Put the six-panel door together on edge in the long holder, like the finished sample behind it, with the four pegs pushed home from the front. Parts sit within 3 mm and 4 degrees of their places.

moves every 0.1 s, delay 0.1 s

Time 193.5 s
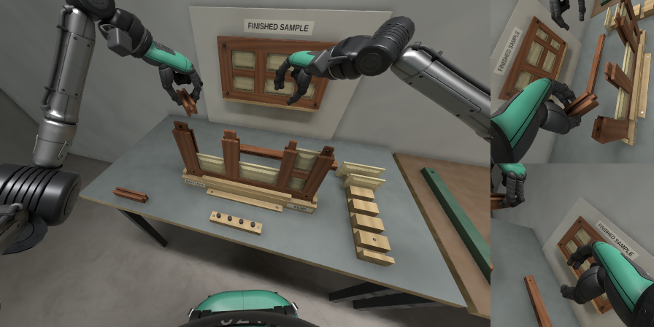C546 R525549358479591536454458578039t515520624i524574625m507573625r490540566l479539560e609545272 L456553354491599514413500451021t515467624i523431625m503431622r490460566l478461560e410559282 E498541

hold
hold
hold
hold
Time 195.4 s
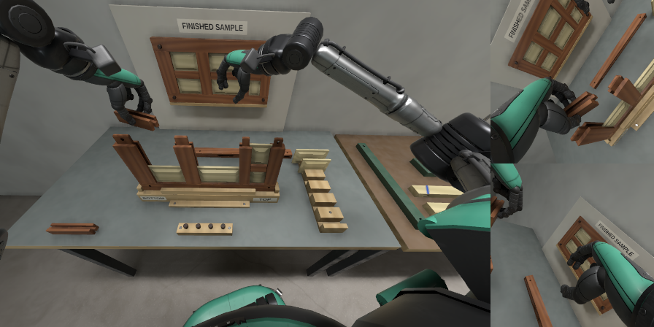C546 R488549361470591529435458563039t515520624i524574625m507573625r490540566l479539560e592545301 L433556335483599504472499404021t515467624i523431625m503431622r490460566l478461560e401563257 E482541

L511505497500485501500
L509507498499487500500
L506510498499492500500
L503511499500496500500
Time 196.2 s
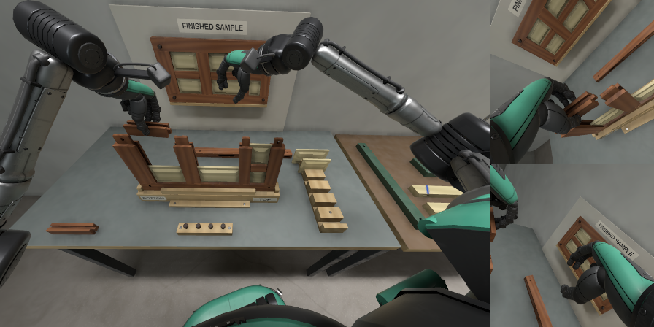C546 R488549361470591529435458563039t515520624i524574625m507573625r490540566l479539560e592545301 L438562334482598499498498400021t515467624i523431625m503431622r490460566l478461560e404566258 E482541

L500500501499499499500
L499501501498498498500
L499501501498498498500
L499500501499498498500
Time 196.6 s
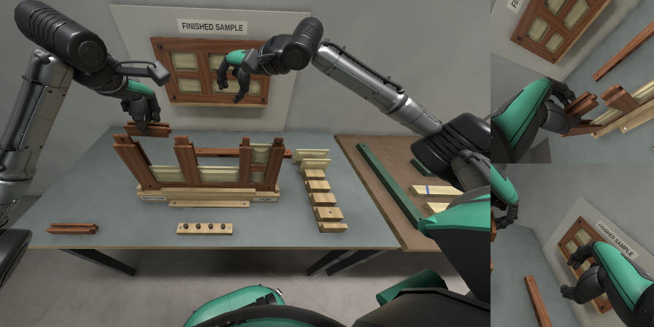C546 R488549361470591529435458563039t515520624i524574625m507573625r490540566l479539560e592545301 L438563334484599497500496400021t515467624i523431625m503431622r490460566l478461560e405566259 E482541

L499500501
L500502500500499499500
L500505500
L500509500
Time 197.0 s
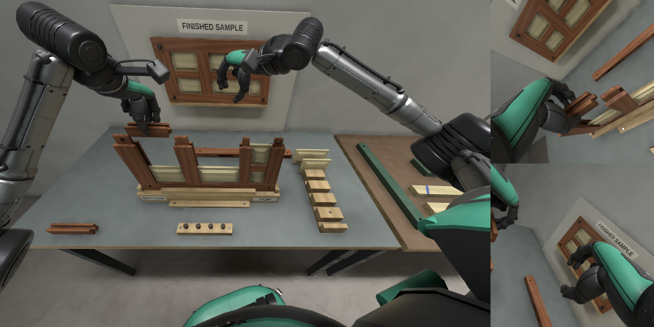C546 R488549361470591529435458563039t515520624i524574625m507573625r490540566l479539560e592545301 L438563334486599496502496400021t515467624i523431625m503431622r490460566l478461560e405566259 E482541

L500513500
L500516500
L500517500
L500517500
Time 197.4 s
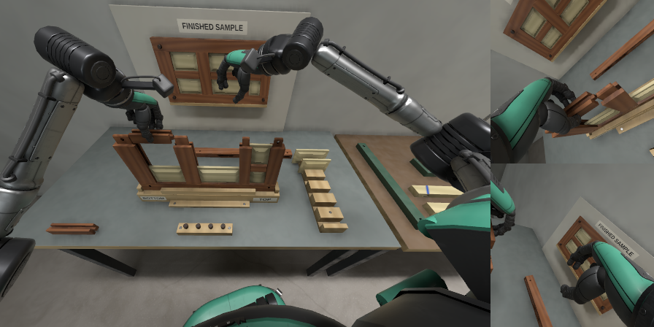C546 R488549361470591529435458563039t515520624i524574625m507573625r490540566l479539560e592545301 L438569334486599496502496400021t515467624i523431625m503431622r490460566l478461560e405569257 E482541

L500514500
L500511499
L500506499
hold
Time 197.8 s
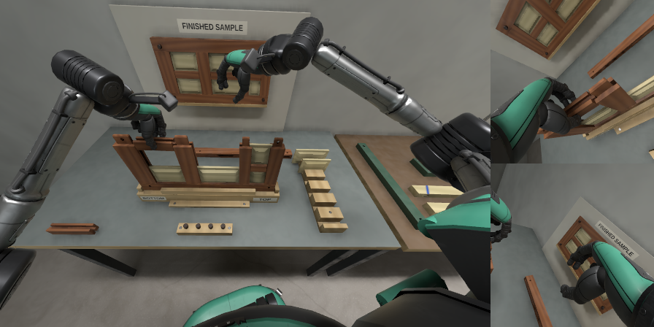C546 R488549361470591529435458563039t515520624i524574625m507573625r490540566l479539560e592545301 L438575334486599496502496400021t515467624i523431625m503431622r490460566l478461560e404572254 E482541

hold
L500505500
L500512500
L500521500
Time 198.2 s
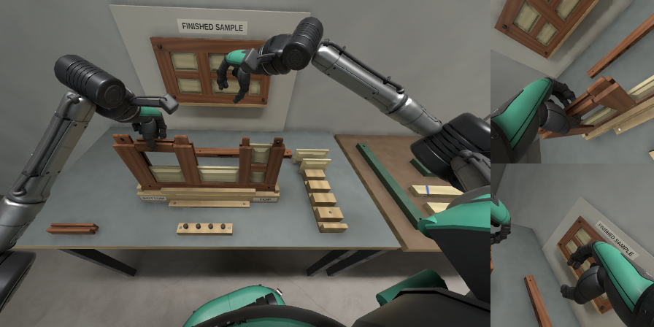C546 R488549361470591529435458563039t515520624i524574625m507573625r490540566l479539560e592545301 L438577334486599496502496400021t515467624i523431625m503431622r490460566l478461560e404573253 E482541

L500528500
L499530500
L499528500
L500523500
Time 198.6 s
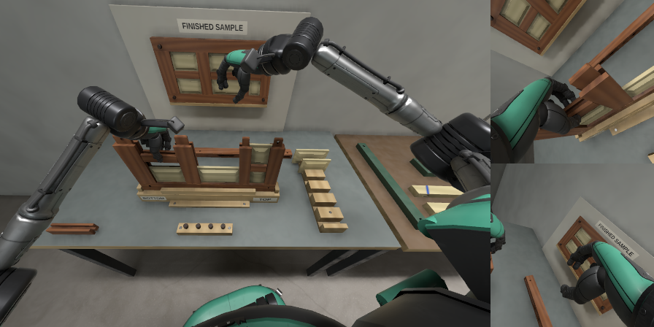C546 R488549361470591529435458563039t515520624i524574625m507573625r490540566l479539560e592545301 L438587334486599496502496400021t515467624i523431625m503431622r490460566l478461560e404577249 E482541

L500517500
L500512500
L500508500
L500504500
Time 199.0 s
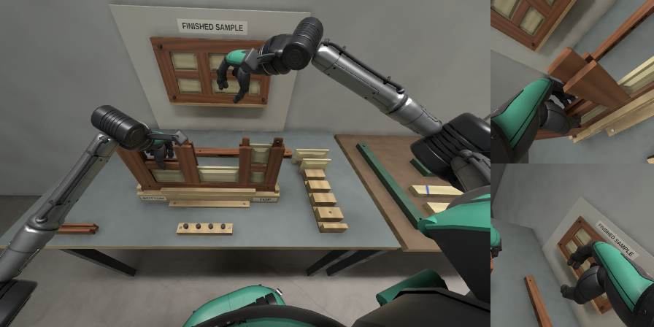C546 R488549361470591529435458563039t515520624i524574625m507573625r490540566l479539560e592545301 L438596334486599495502496400021t515467624i523431625m503431622r490460566l478461560e404580246 E482541

L500501500
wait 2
Lt500492498i500503499m500504499
Lt499500500i500501500m500501500
L500501501t500501500i500499500m500499500
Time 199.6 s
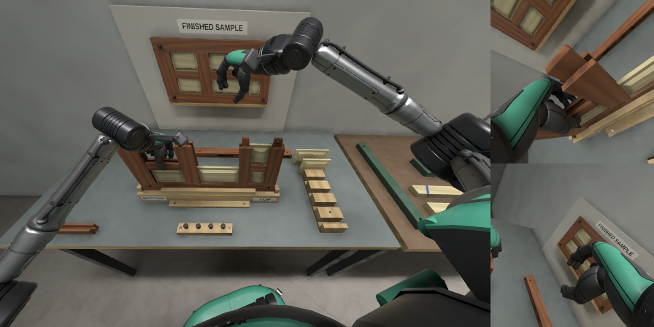C546 R488549361470591529435458563039t515520624i524574625m507573625r490540566l479539560e592545301 L437596334486599496502496400022t515468625i523431625m503431622r490460566l478461560e404581245 E482541

Lt500501500i500498500m500498500
L500500501t500501500i500497500m500497500
L500500501t500502499i500497500m500497500
L500500502t501513499i500491500m501490501
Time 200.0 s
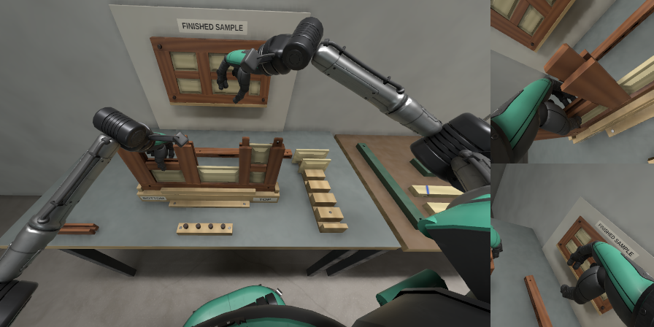C546 R488549361470591529435458563039t515520624i524574625m507573625r490540566l479539560e592545301 L437597335486599496502496400027t514471625i523428625m503428622r490460566l478461560e404581245 E482541

R501500500 L500498501t501518499m502489502
R506502500500501500500 L500492500t501513500i500495501m502493503
R513505500499503499500 L500485500t500504500i500500501
R524509500498505499500 L501472500m501502500
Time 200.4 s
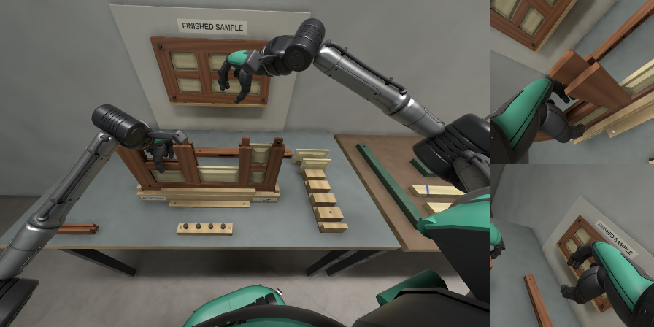C546 R490550361470591529436458564039t515520624i524574625m507573625r490540566l479539560e593545300 L437595335486599496502496400053t515486624i523420625m505418625r490460566l478461560e405580246 E482541

R535513500497507499500 L501462499t500498500m501503500
R543517499497509498500 L501456498m501503500
R546519499496509498500 L499454497
R547519500496510498500 L492455494
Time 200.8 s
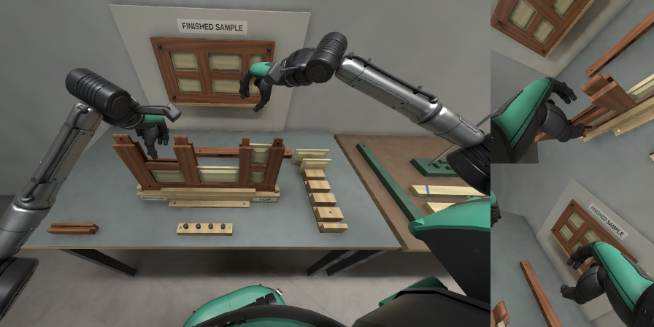C546 R506556361476593529443462573039t515520624i524574625m507573625r490540566l479539560e602543292 L437578335486599496502496400049t515485624i523422626m506421625r490460566l478461560e405575252 E482541

R547519501496510498500 L482459490500500499500
R547519500496510498500 L468470483500500498500
R547519500496510498500 L455482478500500498500e469490476
R547519500496509497500 L449493475501500498500e462491464
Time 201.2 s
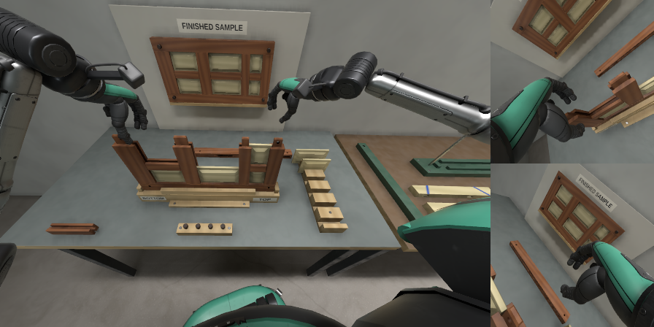C546 R527565361482595527454468583039t515520624i524574625m507573625r490540566l479539560e613538279 L427563329488599496502496400048t515485624i523422626m507422625r490460566l478461560e401569254 E482541

R547519500496509497500 L448499475501500497500e468497460
R547520500496510498500 L450508476500500497500
R548519501496510498500 L452514477500500498500
R548520501496510498500 L455523479501500498500
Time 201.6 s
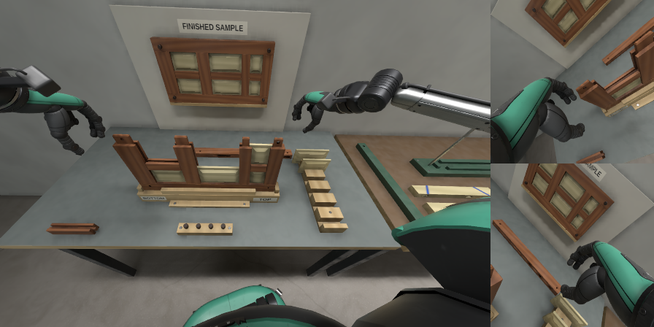C546 R548574361489597523465474590039t515520624i524574625m507573625r490540566l479539560e619530267 L406564319492600497501497400048t515485624i523422626m507422625r490460566l478461560e388567237 E482541

R547519500496510498500 L458529481501500498500
R544518500496509498500e503495486 L462536482500500498500
R538516500497508498500e502497489 L466540484
R528511501498506498500 L470544486500500499500
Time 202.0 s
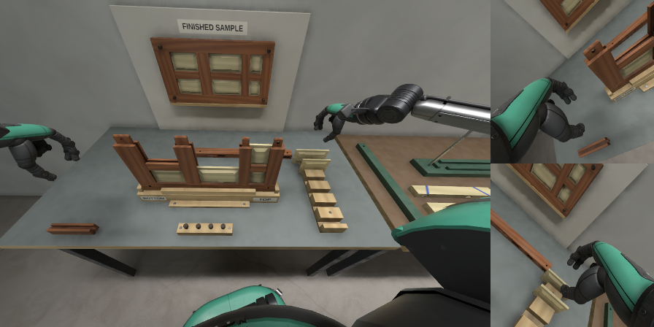C546 R566581361494598519476480595039t515520624i524574625m507573625r490540566l479539560e621526259 L390576312495600498501499400048t515485624i523422626m507422625r490460566l478461560e383571218 E482541

R518508500498504498500 L473546488501500499500
L474546489501500499500
R502501500 L474547488500500499500
L474547488500500499500
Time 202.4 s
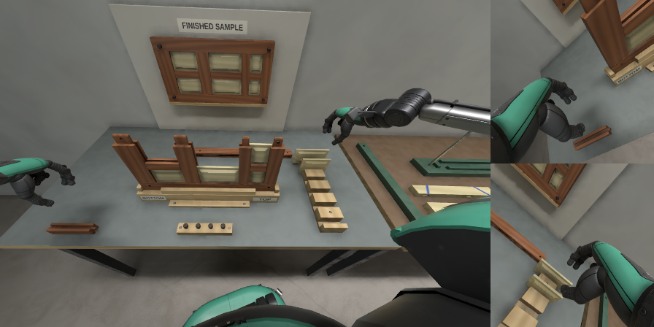C546 R575584361497598517482482597039t515520624i524574625m507573625r490540566l479539560e622524256 L376598305497600499501499400048t515485624i523422626m507422625r490460566l478461560e385575204 E482541

L474547488500500499500
L476544489501499499500
L479539490
L484529492500500500500
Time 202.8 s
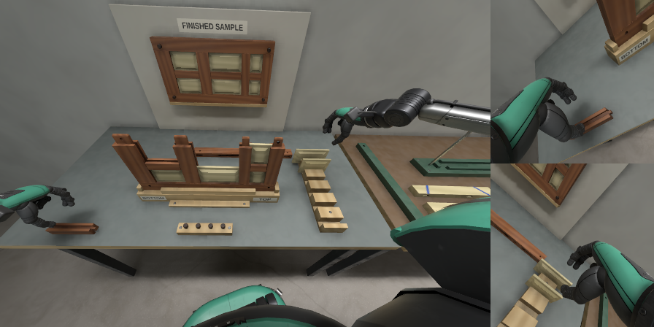C546 R575584361497598517482482597039t515520624i524574625m507573625r490540566l479539560e622524256 L366617300500600500501500400048t515485624i523422626m507422625r490460566l478461560e388579197 E482541

L490517495
L496508498500500500500
hold
hold
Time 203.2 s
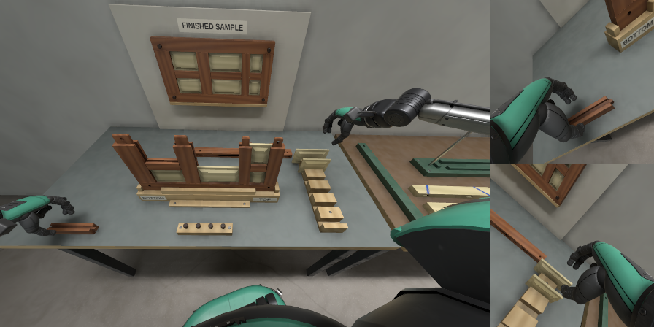C546 R575584361497598517482482597039t515520624i524574625m507573625r490540566l479539560e622524257 L362624298500600500501500400048t515485624i523422626m507422625r490460566l478461560e390581196 E482541

L500499500
hold
hold
hold
R499499500
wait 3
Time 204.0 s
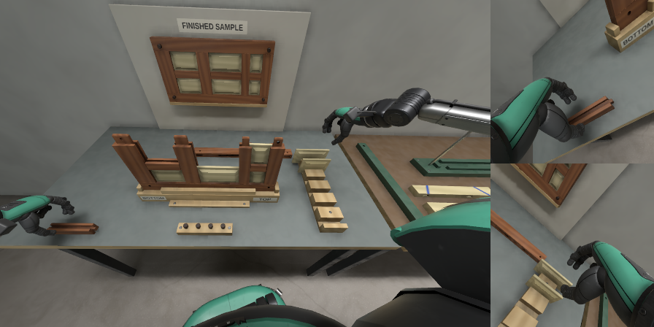C546 R575584361497598517482482597039t515520624i524574625m507573625r490540566l479539560e622524257 L362624298500600500501500400048t515485624i523422626m507422625r490460566l478461560e390581196 E482541

L500506500
L500514500
L500520500500500499500
L500522500
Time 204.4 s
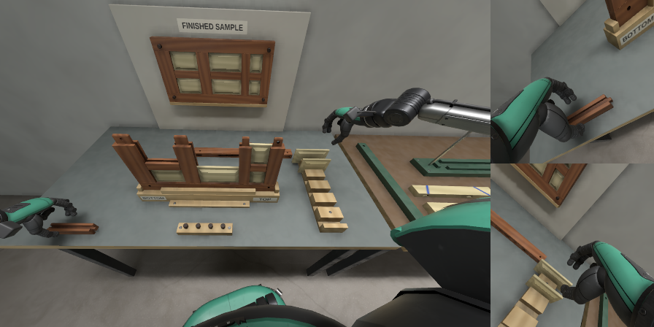C546 R575584361497598517482482597039t515520624i524574625m507573625r490540566l479539560e621524257 L362628298500600500501500400048t515485624i523422626m507422625r490460566l478461560e391582196 E482541

L500520500
L499516500500501500500
L500509500
hold
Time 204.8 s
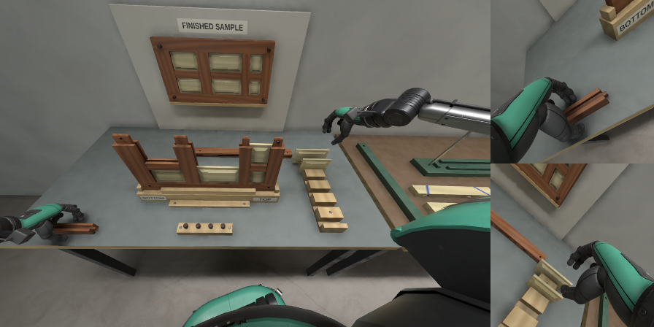C546 R575584361497598517482482597039t515520624i524574625m507573625r490540566l479539560e622524257 L362636298501600499500499400048t515485624i523422626m507422625r490460566l478461560e392584198 E482541

hold
Lt501493500i498506499m498505500
Lt500492501i500503501m498503501
Lt501486499i500508499m498507498
Lt501485498i501508499m499507498
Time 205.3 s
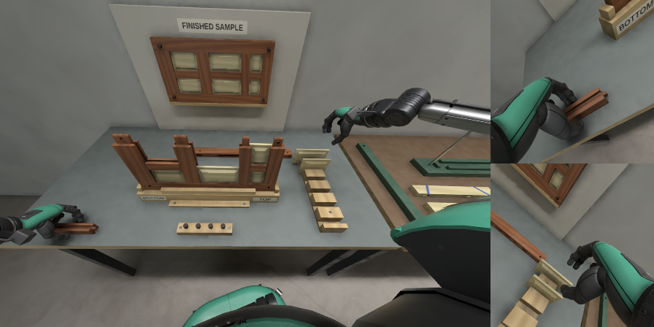C546 R575584361497598517482482597039t515520624i524574625m507573625r490540566l479539560e622524257 L362636298501600500500500400038t516478625i522425626m505425626r490460566l478461560e393584198 E482541

Lt502485498i500508499m499507498
Lt502486497i500507498m500507497
Lt501486496i499507498m500507497
Lt500486496
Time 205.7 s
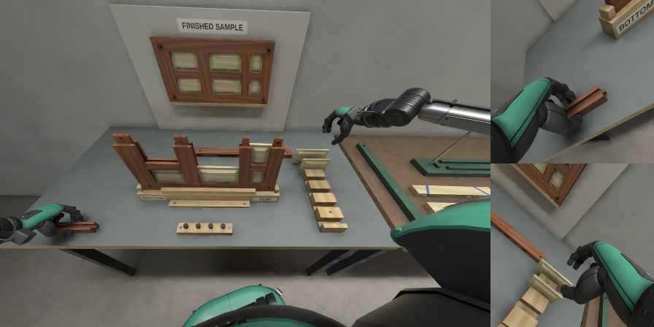C546 R575584361497598517482482597039t515520624i524574625m507573625r490540566l479539560e622524257 L362636298501600500500500400022t517468624i523431625m504431623r490460566l478461560e393584198 E482541

Lt498486496m500507497
Lt498485496
hold
hold
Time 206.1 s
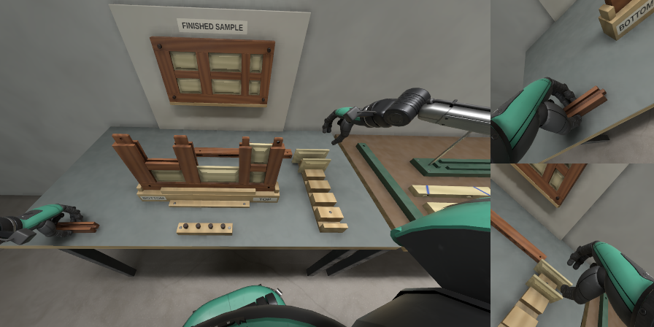C546 R575584361497598517482482597039t515520624i524574625m507573625r490540566l479539560e621524257 L362636298501600500500500400021t516467624i522431625m503432623r490460566l478461560e393584198 E482541

L500494500
L501486500
L508475501
L517467502
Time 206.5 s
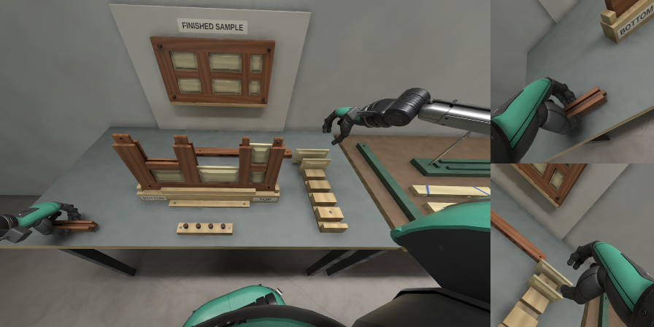C546 R575584361497598517482482597039t515520624i524574625m507573625r490540566l479539560e622524257 L363632298501600500500500400021t515467624i522431625m503431623r490460566l478461560e392583197 E482541

L529465505
L539467507
L544469508
L544469508
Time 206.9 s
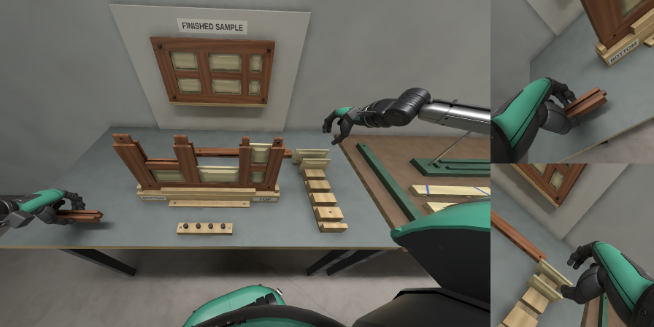C546 R575584361497598517482482597039t515520624i524574625m507573625r490540566l479539560e622524257 L376618301500600500500500400021t515467624i522431625m503431623r490460566l478461560e391581195 E482541

L544469508499500500500
L544470508e501503516
L544470508
L544470508500501499500
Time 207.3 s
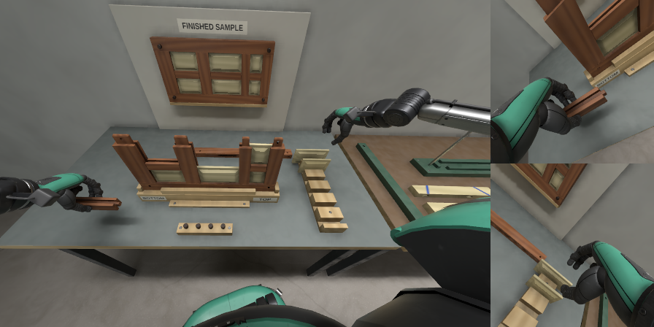C546 R575584361497598517482482597039t515520624i524574625m507573625r490540566l479539560e622524257 L395605304500600499501499400021t515467624i522431625m503431623r490460566l478461560e390582200 E482541

L544470508
L544469508
L544469508
L544469508499501500500
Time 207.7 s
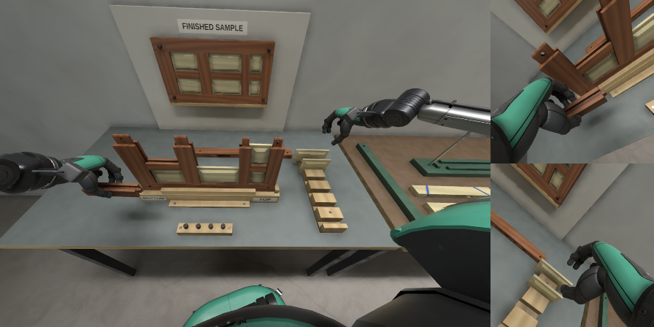C546 R575584361497598517482483597039t515520624i524574625m507573625r490540566l479539560e622524257 L414592308500600499500499400021t515467624i522431625m503431623r490460566l478461560e391583211 E482541

L544469508
L544470508
L545470508
L545470509e511482546
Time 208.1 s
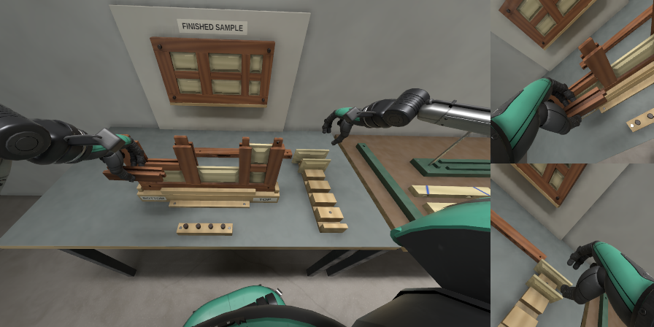C546 R575584361497598517482483597039t515520624i524574625m507573625r490540566l479539560e622524257 L433579312500600498499498400021t515467624i522431625m503431623r490460566l478461560e395582230 E482541

L545471512499500499500e504469544
L544473514e503462542
L545475516500501499500e507460540
L545477519e511458538
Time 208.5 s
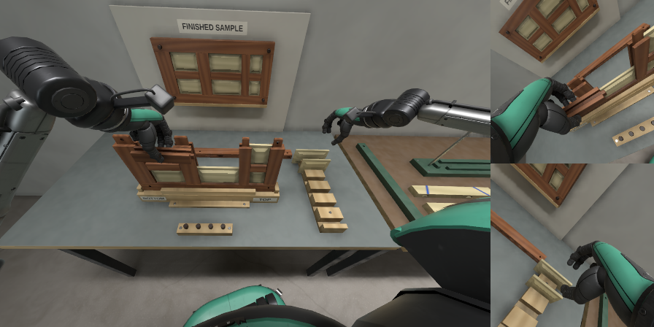C546 R575584361497598517482482597039t515520624i524574625m507573625r490540566l479539560e621524257 L451568316500600497499497400021t515467624i522431625m503431623r490460566l478461560e398570250 E482541

L544480524e516458535
L542485527500500499500e525468531
L538492529e531481526
L532499528
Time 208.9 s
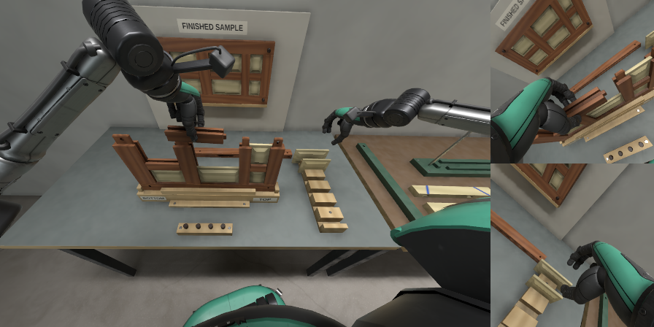C546 R575584361497598517482482597039t515520624i524574625m507573625r490540566l479539560e621524257 L471559328500600497499497400021t515467624i522431625m503431623r490460566l478461560e406553265 E482541

L520506519
L509509509
L502507503
hold
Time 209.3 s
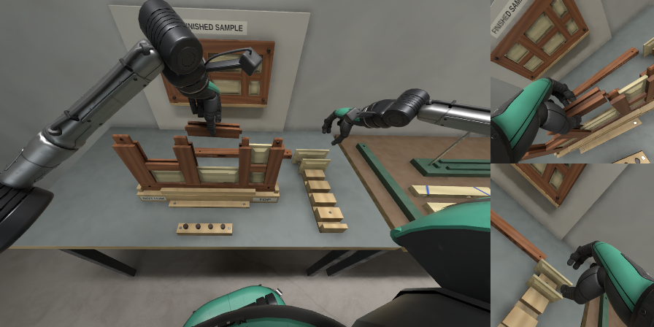C546 R574584361497598517482483597039t515520624i524574625m507573625r490540566l479539560e621524257 L479562335500600497499497400021t515467624i522431625m503431623r490460566l478461560e414551271 E482541

hold
hold
L499500500499500499500
L499501500498499499500
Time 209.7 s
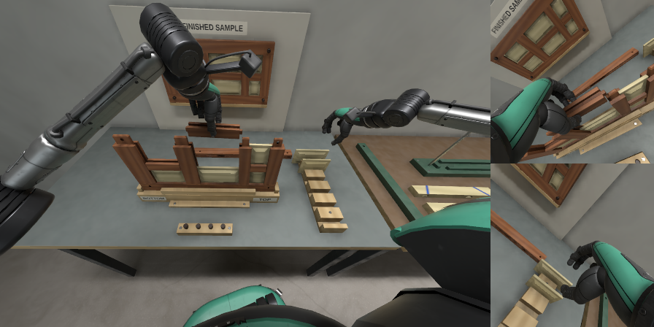C546 R574584361497598517482482597039t515520624i524574625m507573625r490540566l479539560e621524257 L479562335501600497499497400021t515467624i522431625m503431623r490460566l478461560e414552270 E482541

L498501500498498499500
L499500500498499498500
L499500500
L500501500
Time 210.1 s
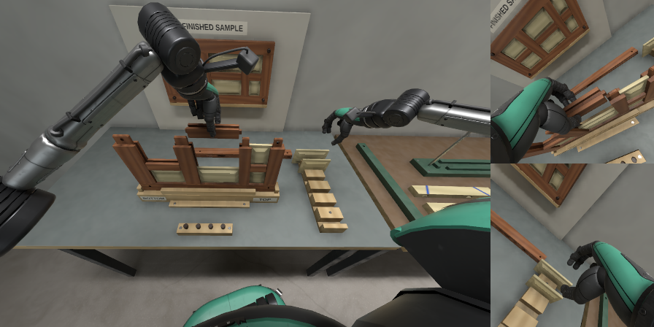C546 R575584361497598517482482597039t515520624i524574625m507573625r490540566l479539560e621524257 L479563335503600494500494400021t515467624i522431625m503431623r490460566l478461560e414552270 E482541

L500505500
L500509500
L500513500
L500516500
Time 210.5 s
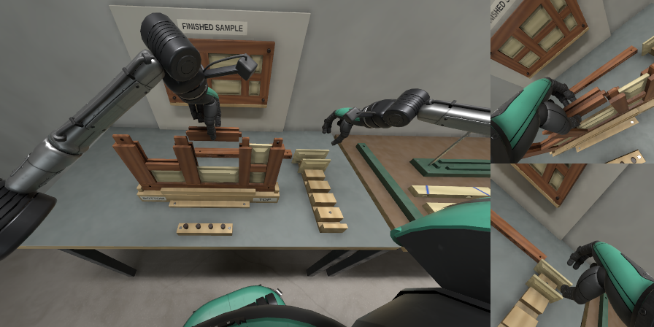C546 R575584361497598517482482597039t515520624i524574625m507573625r490540566l479539560e621524257 L479566335503600494500494400021t515467624i522431625m503431623r490460566l478461560e414554270 E482541

L500517500
L500517500
L499514500500499500500
L499511500
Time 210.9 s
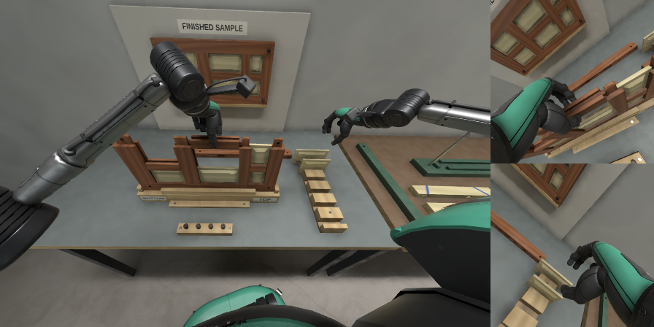C546 R575584361497598517482482597039t515520624i524574625m507573625r490540566l479539560e621524257 L479573335503600494500494400021t515467624i522431625m503431623r490460566l478461560e413558268 E482541

L500506500
hold
hold
hold
L500505499
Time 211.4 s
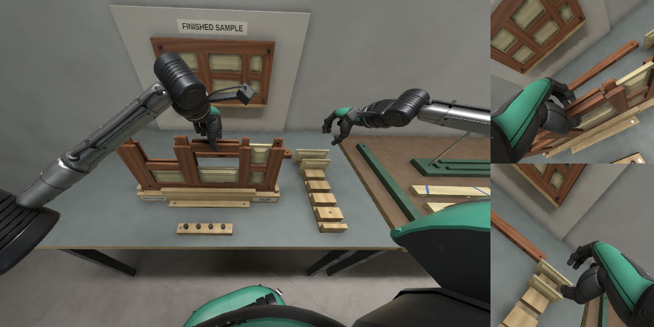C546 R574584361497598517482482597039t515520624i524574625m507573625r490540566l479539560e621524257 L479576335503600494501494400021t515468624i522431625m503432622r490460566l478461560e413559267 E482541

L500511499
L500520500
L500527500
L500531500500501500500
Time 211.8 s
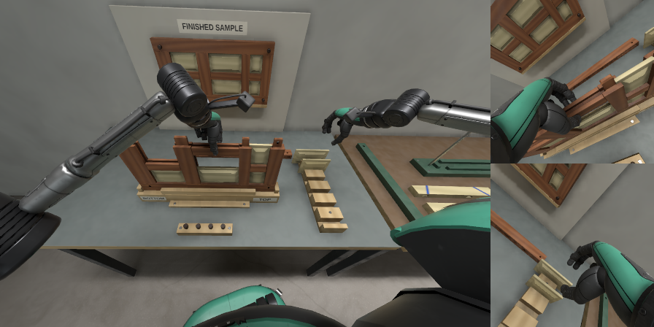C546 R574584361497598517482482597039t515520624i524574625m507573625r490540566l479539560e621524257 L479581335503600494501494400021t515468624i522431625m503431622r490460566l478461560e412561266 E482541

L499528500e496509493
L499522500
L500517500
L500512500
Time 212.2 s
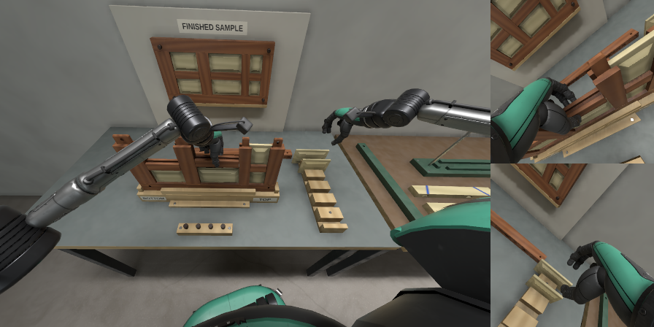C546 R574584361497598517482482597039t515520624i524574625m507573625r490540566l479539560e621524257 L479592335503600494500494400021t515468624i522431625m503432622r490460566l478461560e411566263 E482541

L500508500
L500504500
hold
hold
